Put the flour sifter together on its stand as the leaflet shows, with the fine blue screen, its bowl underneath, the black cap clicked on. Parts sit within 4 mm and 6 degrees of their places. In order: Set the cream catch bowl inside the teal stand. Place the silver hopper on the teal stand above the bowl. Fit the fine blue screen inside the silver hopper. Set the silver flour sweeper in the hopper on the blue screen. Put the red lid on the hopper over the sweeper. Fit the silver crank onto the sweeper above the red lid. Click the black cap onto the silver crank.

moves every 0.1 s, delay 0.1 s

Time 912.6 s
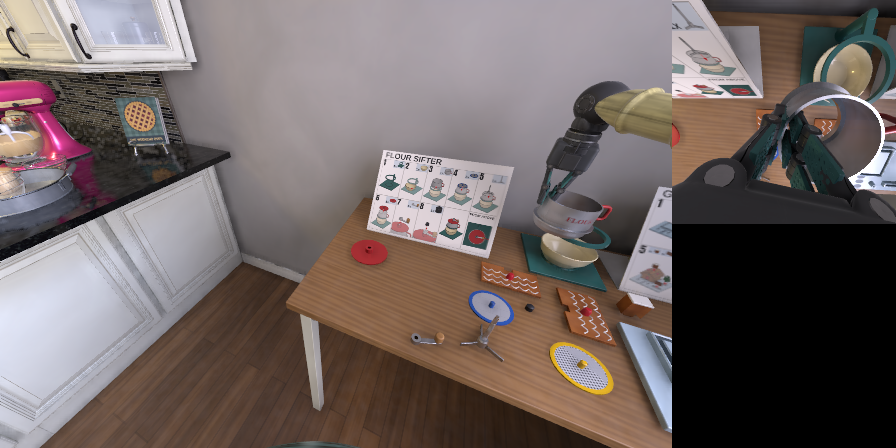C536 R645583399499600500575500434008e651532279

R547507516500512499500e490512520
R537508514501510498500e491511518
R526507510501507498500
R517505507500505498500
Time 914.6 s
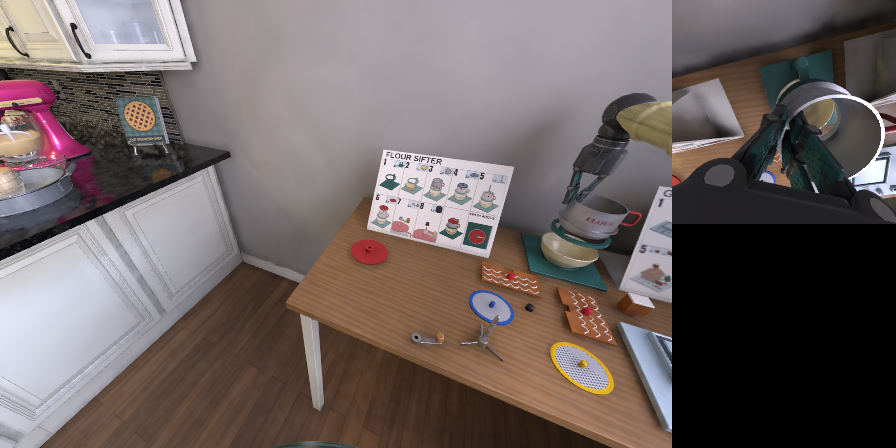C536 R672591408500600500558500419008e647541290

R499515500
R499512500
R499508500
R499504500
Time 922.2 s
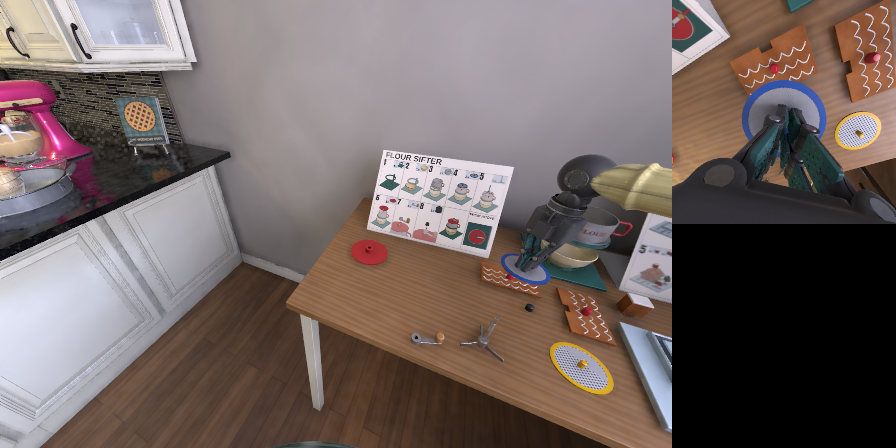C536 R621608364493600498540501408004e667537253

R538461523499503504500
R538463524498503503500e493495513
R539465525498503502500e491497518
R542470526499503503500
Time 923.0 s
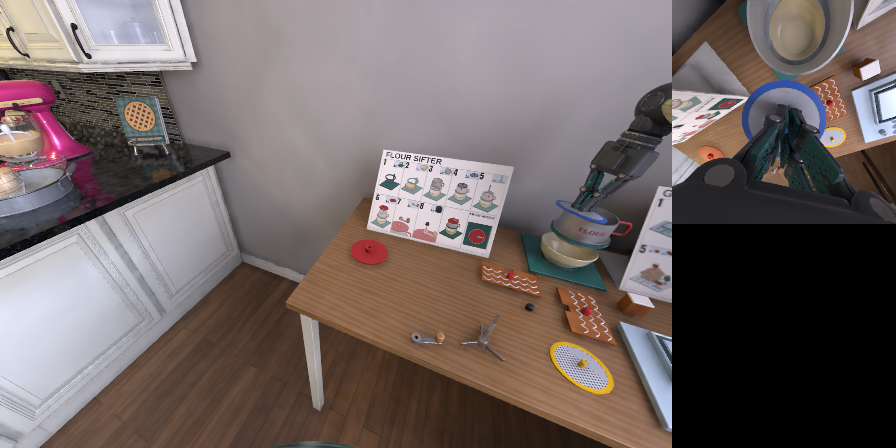C536 R659580386480598494530500405004e659534268

R533507520499502501500
R524509514500502500500
R515509510
R508506506500501499500
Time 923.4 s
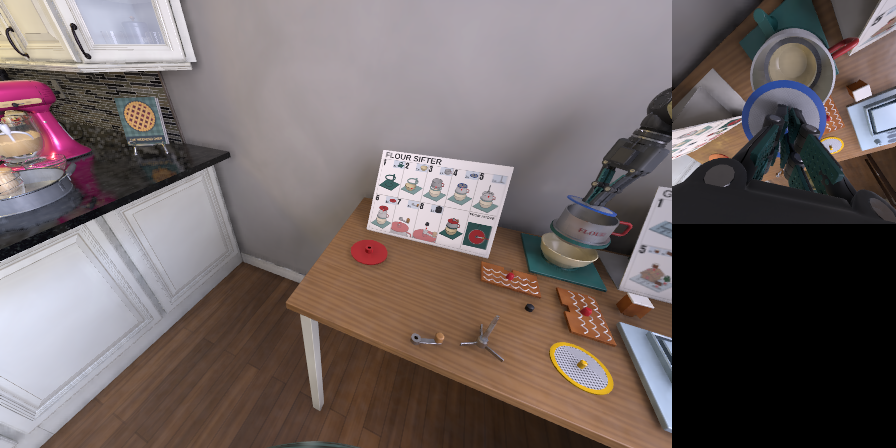C536 R672583394476597494527500404004e652539282

R504504503
R501502501
hold
hold
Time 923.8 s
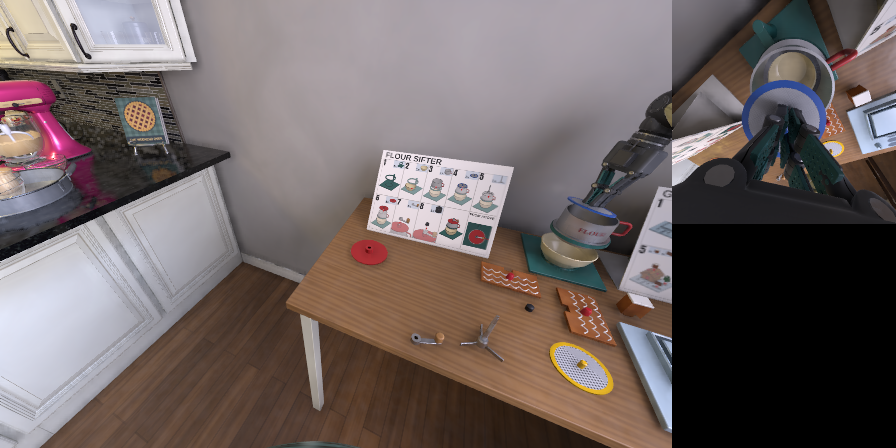C536 R674584396477597494526500404004e651541285

hold
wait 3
R507505502
R514510504
R514513505
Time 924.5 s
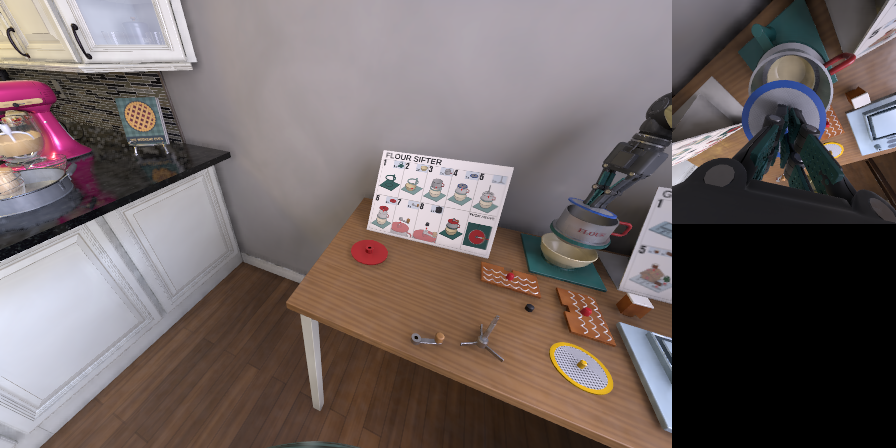C536 R677586396477597494526500403004e651541286

R511514503
R507516501
R504519501501500497500
R500525501502500492500e512504485
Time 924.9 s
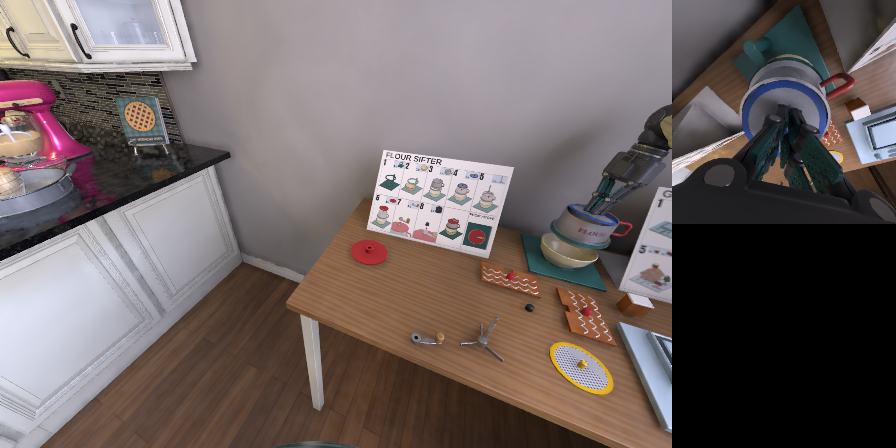C536 R681593397477597494526500403004e649546290

R497529499503500487500
R496528498504500486500
R496523499504500487500
R497517500503500492500
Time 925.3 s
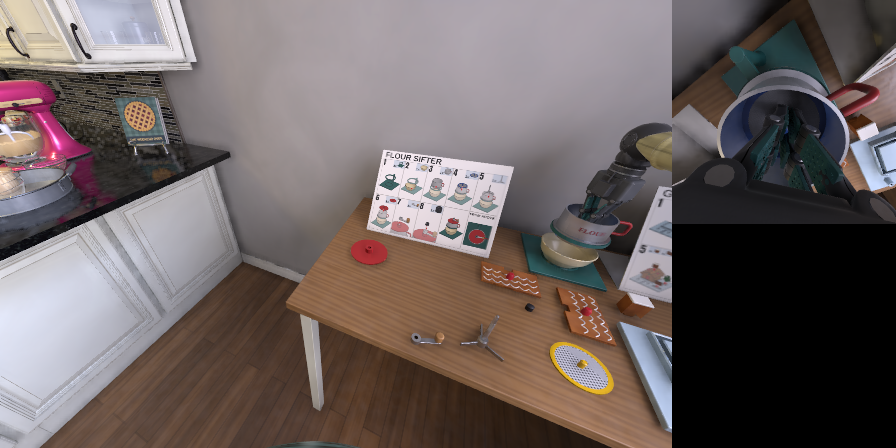C536 R680605397496600498526499403004e654545282

R499512500
hold
R499501500
R499501500
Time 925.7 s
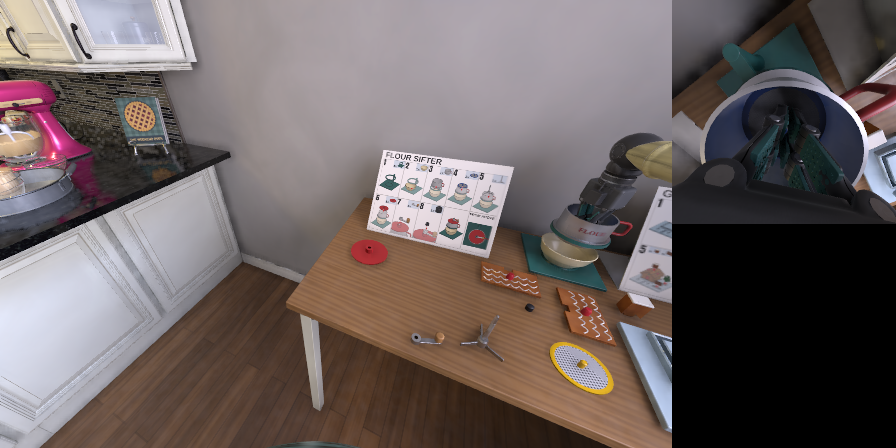C536 R680609397500600500526500403004e656545279

hold
R500500500
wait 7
R499499500500500500529
hold
hold
hold
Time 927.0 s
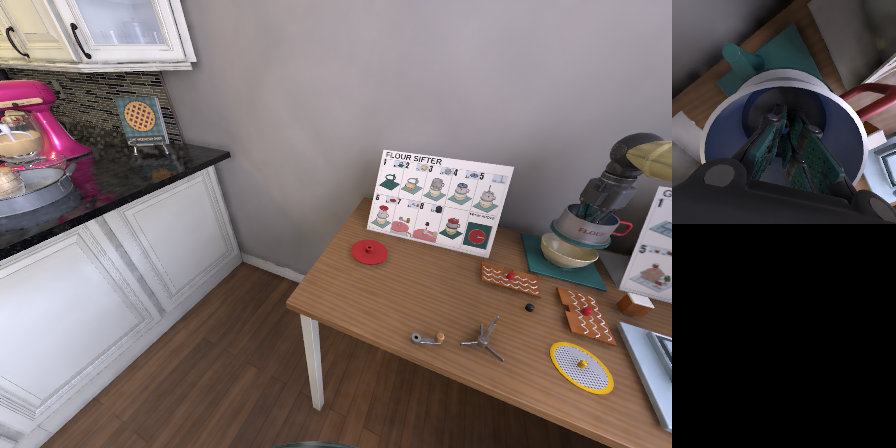C536 R680609397500600500526500404017e656545279

hold
R500494500
R499484500
R499472500
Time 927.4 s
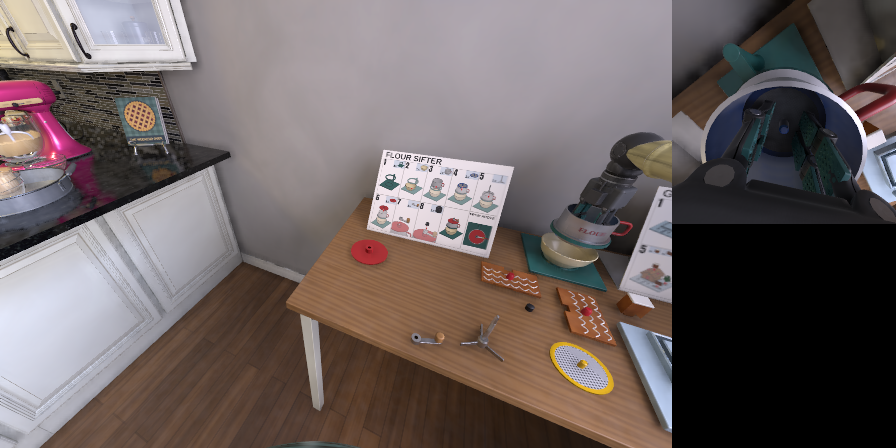C536 R680609397500600500526500404035e656544279

R498462500
R492460496499501500500e495483497
R484462489499504500500e500481487
R472471480500507500500e508481475
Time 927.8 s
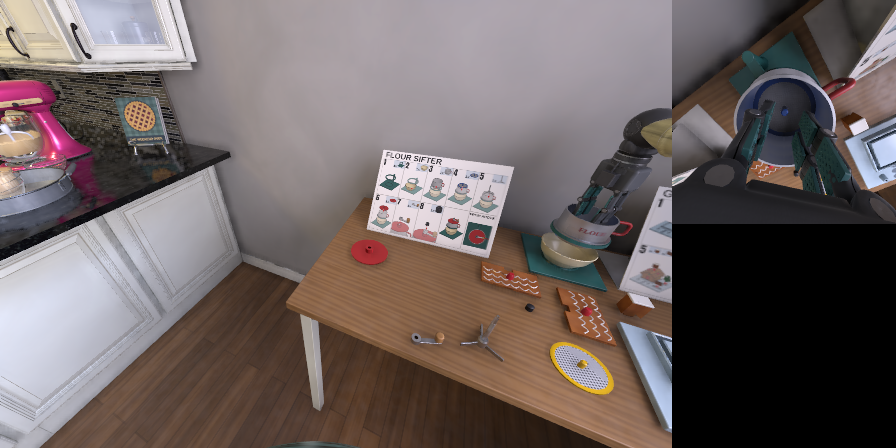C536 R679594397500600500526500403035e654538278

R460480472500509500500e512481466
R452489468500509500500e512483464
R450494467500509501500e511486465
R450497466499510501500e509489469
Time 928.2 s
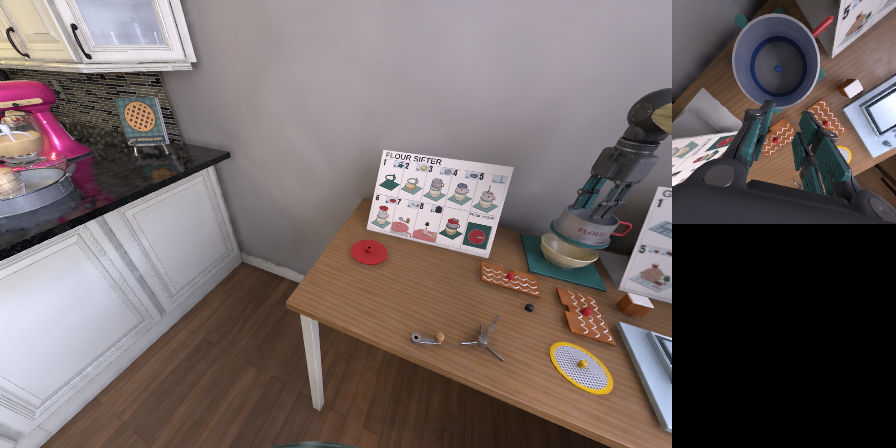C536 R663585386501600500514500401035e658529265

R450499466499510501500e507490473
R450502467499510501500e506492475
R450504467499510501500e504492478
R450506466499510501500e503493480
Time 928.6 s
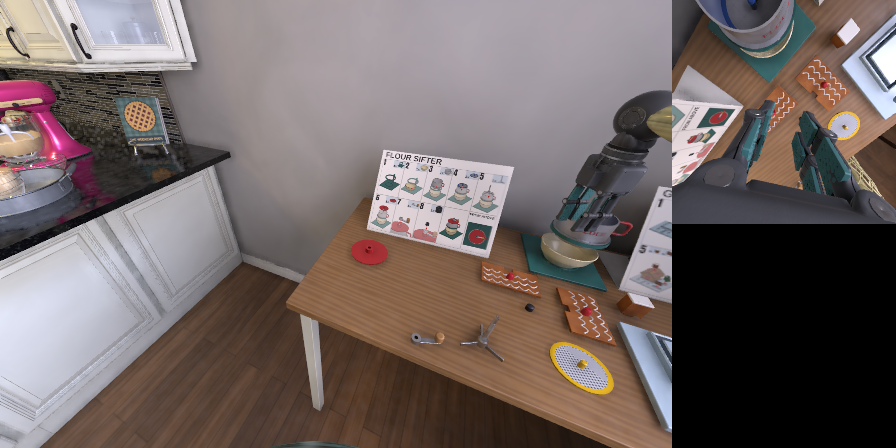C536 R641584371501600500499500400035e662524252

R450508466499510501500e503494483
R451510467499510501500e502494486
R451512468500509502500e500494488
R451515468500509502500e499495491
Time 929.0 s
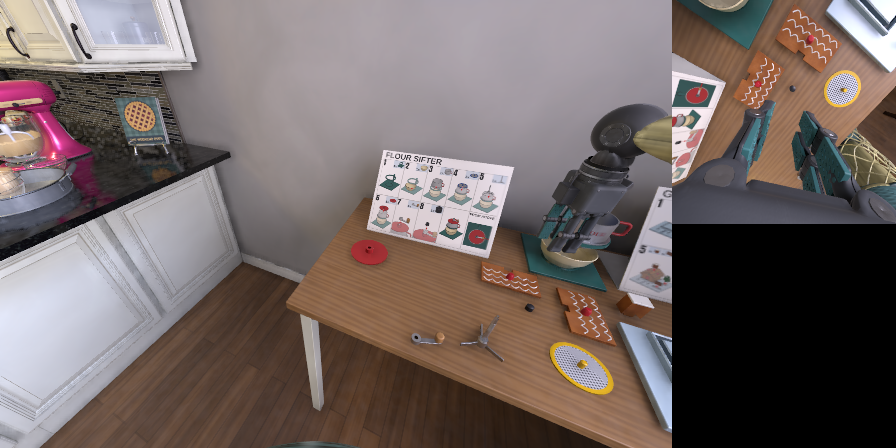C536 R619588356501600500483500401035e663521244

R452516468499510501500e499495495
R453519468499510501500e498495499
R453523469499510501500e497494502
R459524472499509501500e496495505
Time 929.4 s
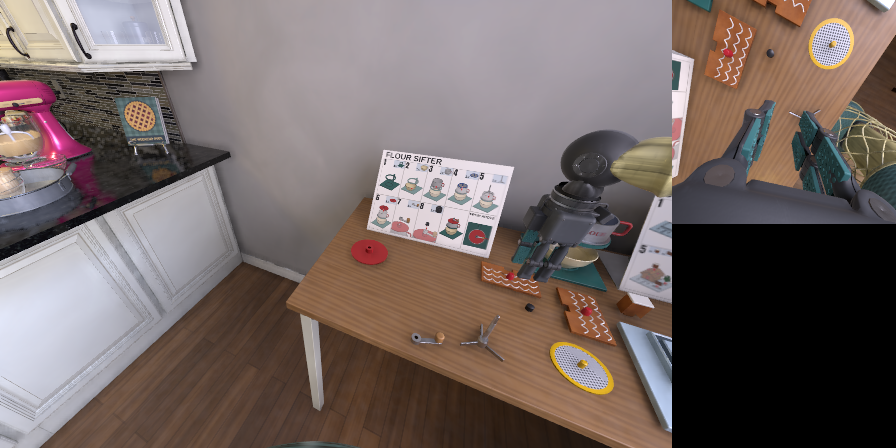C536 R598595342501600500469501405035e662518241

R466522478499507501500e496497507
R475519484500506501500
R483515489500504501500
R489509493500502501500
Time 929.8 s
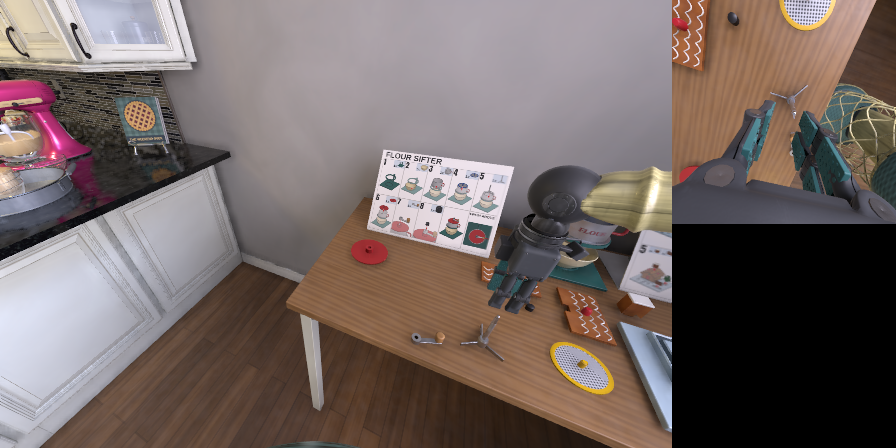C536 R583604332501600500458500409035e660516244

R494505496
R497503498499501501500
R498501499
R499500500500500500500
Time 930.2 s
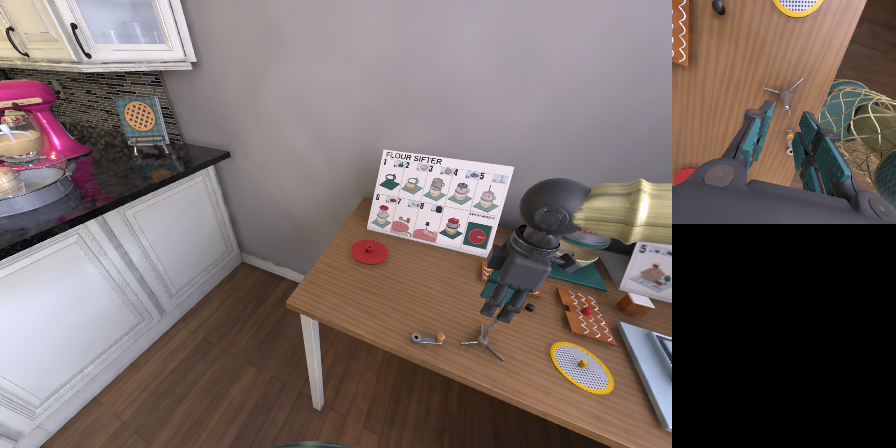C536 R580607330500600500456500410035e659516245

hold
hold
hold
hold
R501511500
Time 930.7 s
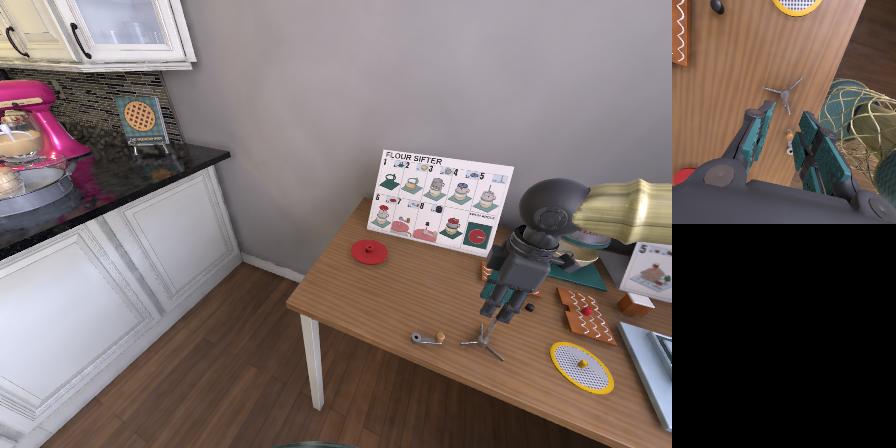C536 R580607330500600500456500410035e659516245

R502523500e504510507
R502531500e504513510
R501532500e503512511
R500525500e501509509
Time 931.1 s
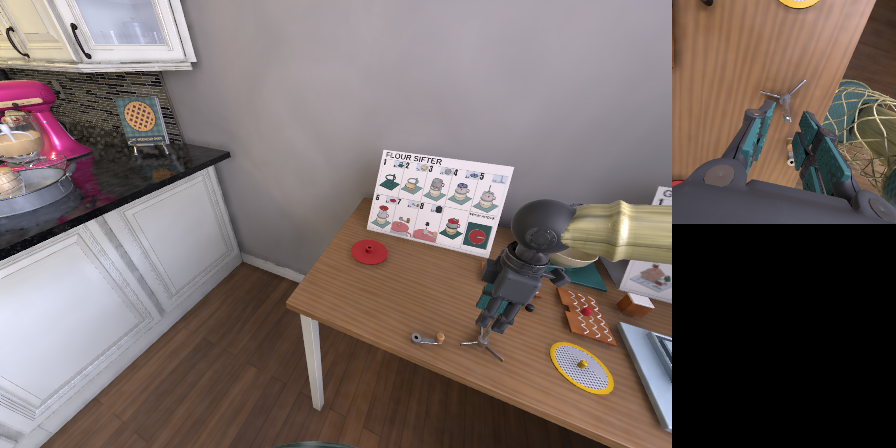C536 R581618330499600499456499410035e660519248

R499516500e501506506
R499507500
hold
hold
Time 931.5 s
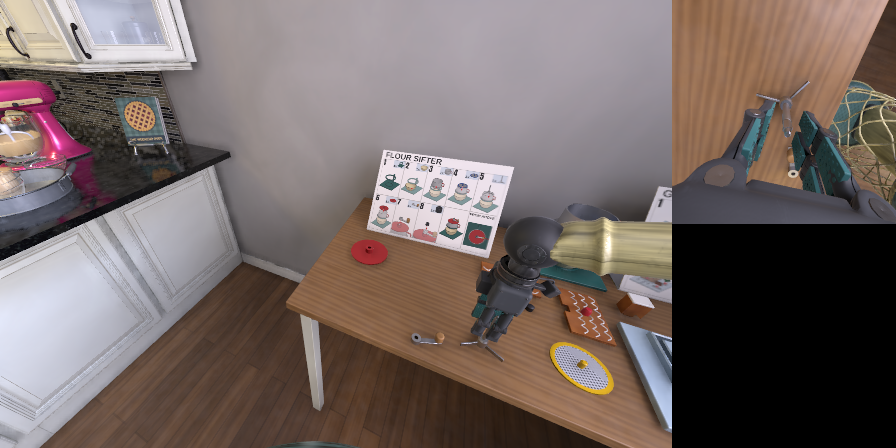C536 R581624330500600500456499410035e661522251

R500500500500499500465
R500500500
hold
hold
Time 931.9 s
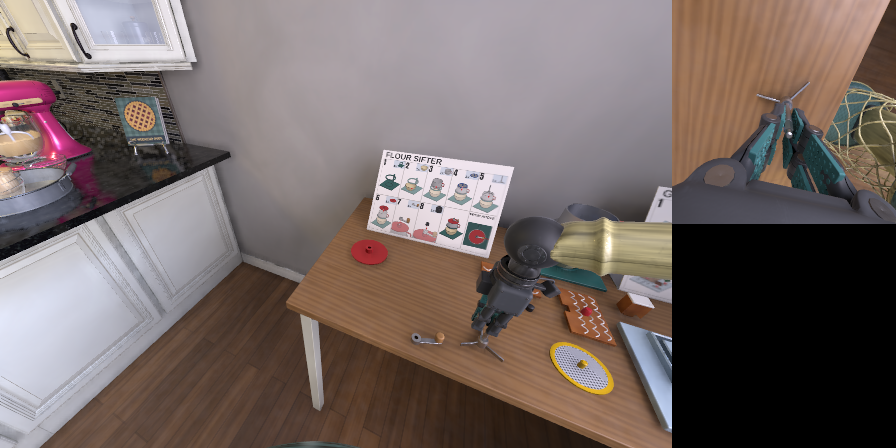C536 R581624330500600500457500410009e661522251

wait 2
R499499500
R499494500
R500488500
R500482500
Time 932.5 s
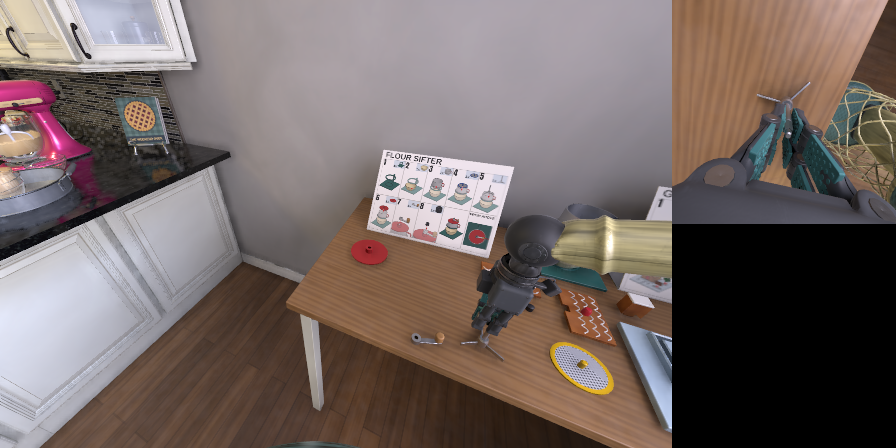C536 R581622330499600500457499410009e661522250

R500478500
R499480500e499495493
R499485500e500497495
R500492500
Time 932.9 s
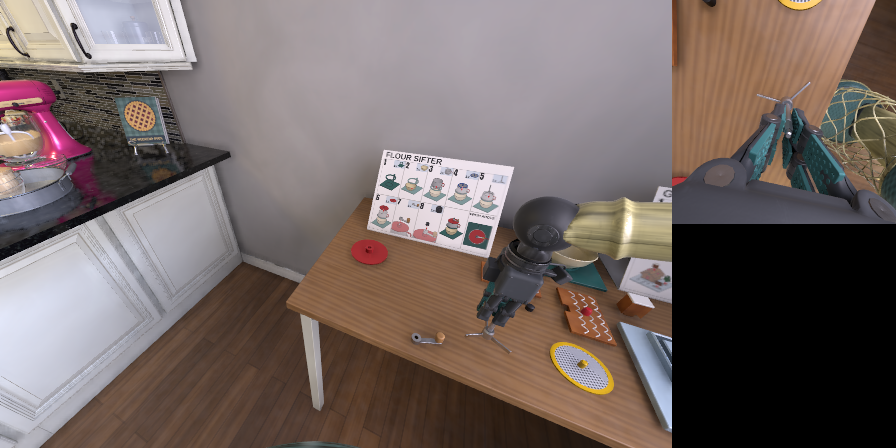C536 R581614330499600500457500410009e660519247

hold
hold
R500500500500501500500
hold
R505497504500499500500
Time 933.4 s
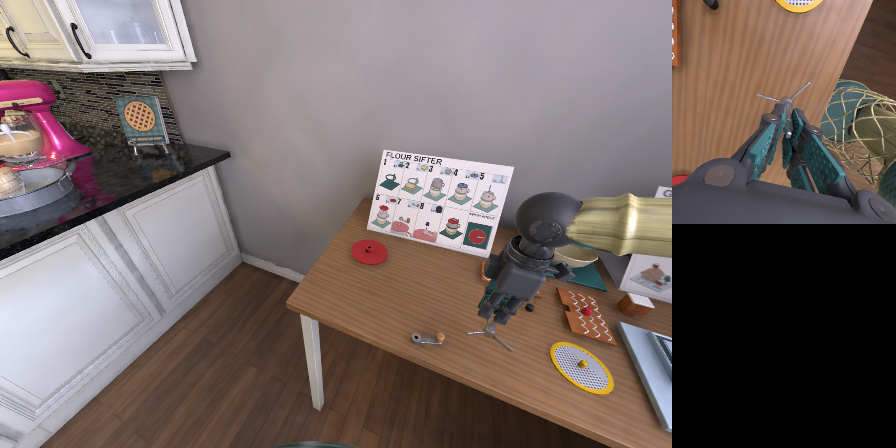C536 R581613330500600500456499410009e660518246

R515493512500497500500
R528486520500495500500e505506493
R538480526500494500500e506507492
R542475530500493499500e505505494
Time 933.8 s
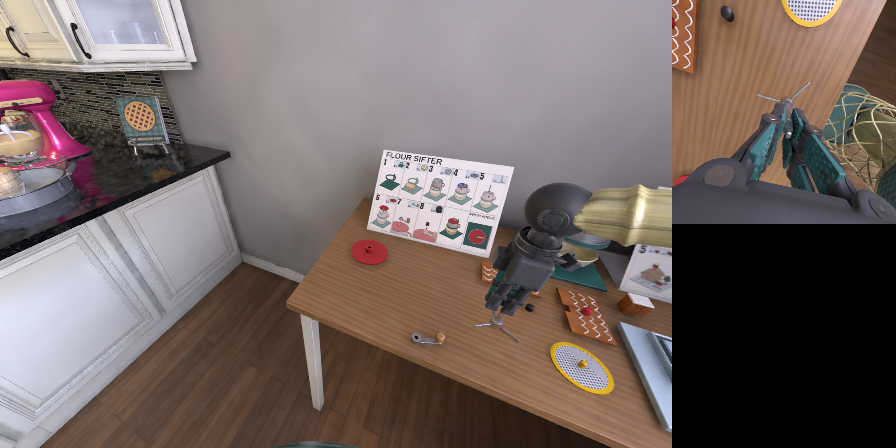C536 R588609334499600500460499408009e662519244

R542473531500492499500
R542471531500493499500
R542470530501493499500
R542470530501493499500e499501504
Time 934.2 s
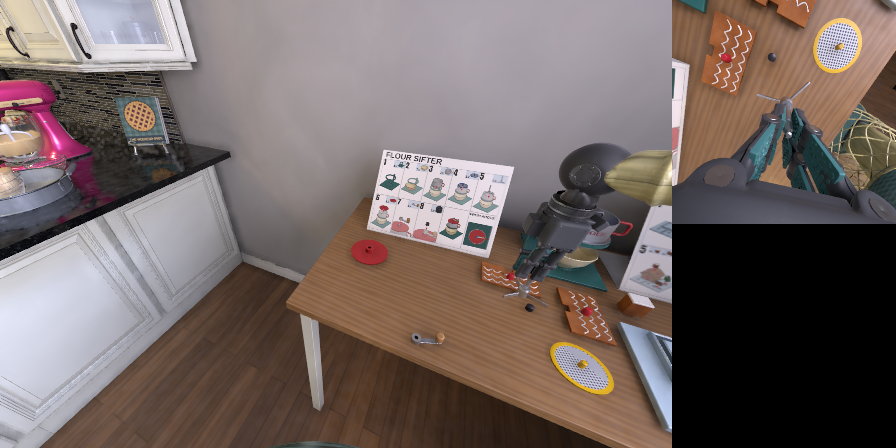C536 R607598348499600499470499404009e663521243

R542470530501493499500e498501508
R542471531500492499500e496499511
R542471531500492499500e494498515
R542472531501493499500e493498517
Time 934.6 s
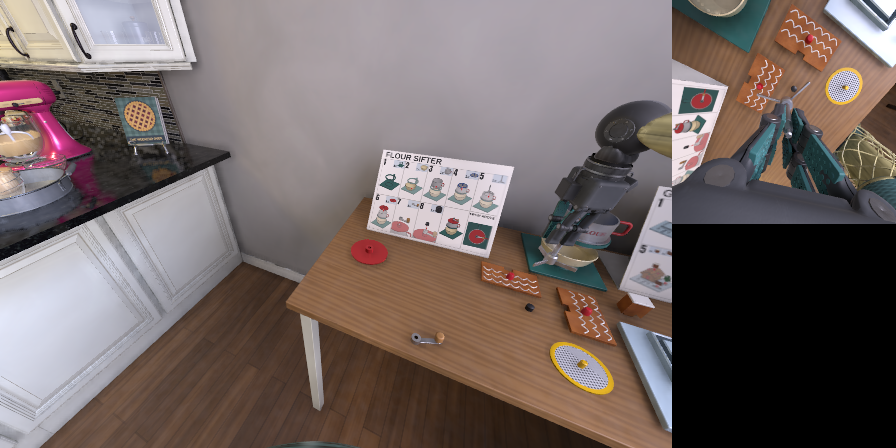C536 R626584361499600499482499402009e662521246

R543474531501493499500e492498520
R544478532501493498500e491500524
R545482533501493498500e490502528
R546487534500493499500e488505532
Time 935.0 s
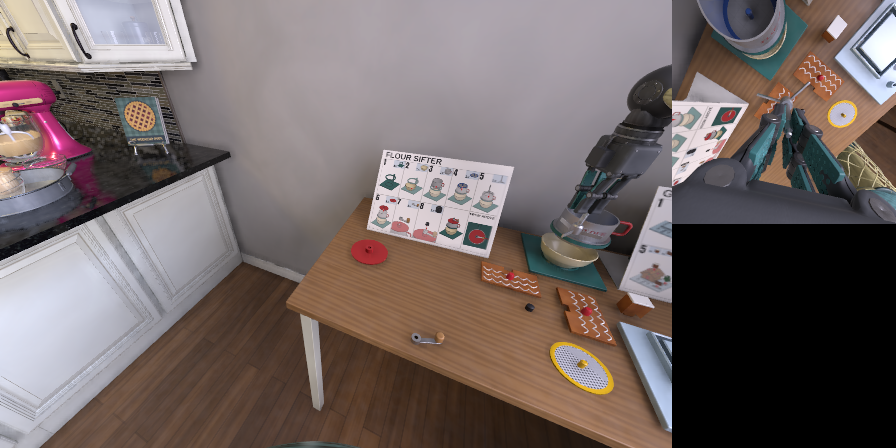C536 R646573375499600500492500400009e659521255

R547491535500493499500e486508536
R544498532501493498500e487510535
R536505527501494498500e488511531
R527507520501496498500e491511525
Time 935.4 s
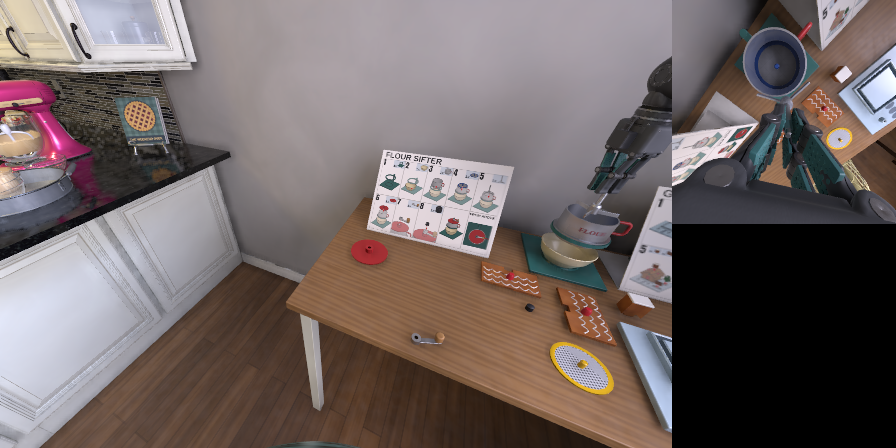C536 R666569389499600499503499400009e653525270

R519507515501497498500
R511505509
R505503505500499499500
R502501503
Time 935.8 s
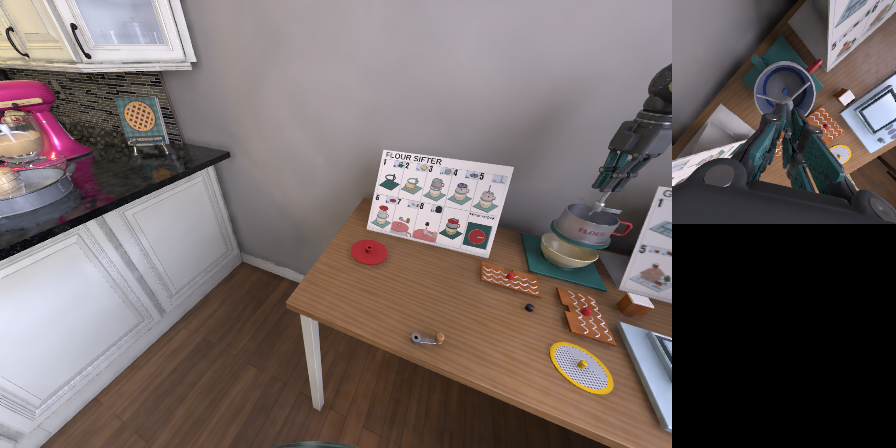C536 R676573396500600500508500400009e650529279

hold
hold
hold
hold
hold
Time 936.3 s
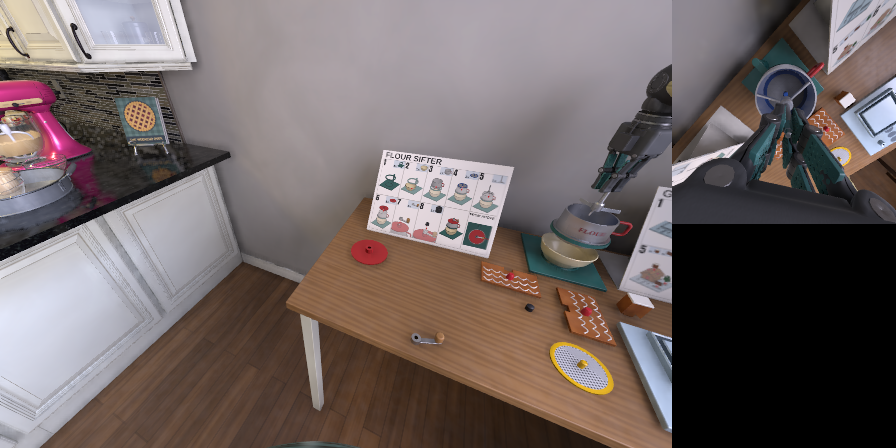C536 R676573397500600500509500400009e649529280

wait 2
R500501500
R500504500
R500510500
R499515500
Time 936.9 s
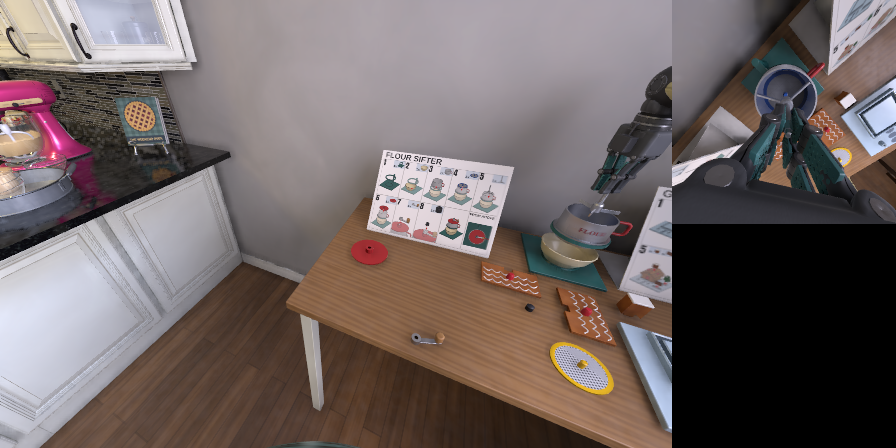C536 R677575397500600500509500400009e650530280

R499523500
R499528500
R500527500
R499522500e506511498
